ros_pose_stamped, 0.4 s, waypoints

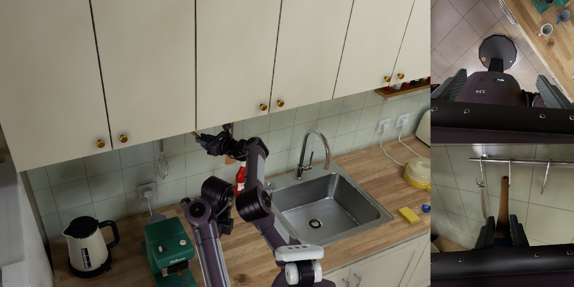R 569 -573 507, 93 -30 -19, -30 -95 6, 23. L 306 -37 556, 0 0 -100, 0 -100 0, 110. Camera 51 702 1489, 27 -76 -59, -94 -35 2
right_pose: {position: {x: 0.5692, y: -0.5726, z: 0.5069}, orientation: {x: 0.764, y: -0.099, z: 0.627, w: 0.118}}
right_gripper: {position: 0.0225}
left_pose: {position: {x: 0.3062, y: -0.0369, z: 0.5564}, orientation: {x: -1.000, y: 0.000, z: 0.001, w: 0.001}}
left_gripper: {position: 0.1100}

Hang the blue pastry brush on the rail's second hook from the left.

right_pose: {position: {x: 0.5690, y: -0.5726, z: 0.5044}, orientation: {x: 0.771, y: -0.100, z: 0.617, w: 0.116}}
right_gripper: {position: 0.0002}
left_pose: {position: {x: 0.3062, y: -0.0374, z: 0.5564}, orientation: {x: -1.000, y: 0.000, z: 0.001, w: 0.000}}
